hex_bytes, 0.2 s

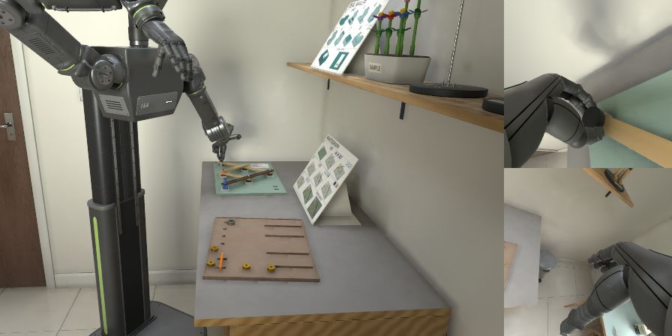R -179 75 924, 0 100 0, 87 0 -50, 81, tips 13 -10 103, 18 89 104, 3 90 105, -11 90 102, -24 88 86. L -148 599 2061, 0 100 -1, 41 0 -91, 25, tips 14 -19 104, 20 -57 105, 5 -57 105, -8 -34 52, -17 -33 47. Base. Camera 657, 1 30 95, 100 -3 0

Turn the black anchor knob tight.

8008008008008008000008008008008008008008008008008008008008008008007F27FB7FD7EF80DC90E098008008008008008008008008008018017EF7F68007F1800800800
